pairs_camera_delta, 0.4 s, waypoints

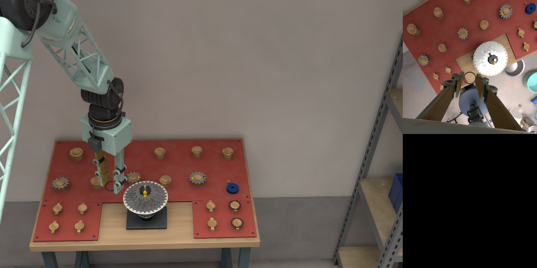R -270 143 1599, -4 76 65, 84 38 -38, 40. Base. Camera 1343, 3 -76 -65

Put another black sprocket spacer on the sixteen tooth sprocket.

position x=+80 y=-18 z=+5 rotation rx=-0.2 ry=+3.2 rz=+1.8 grip=-9
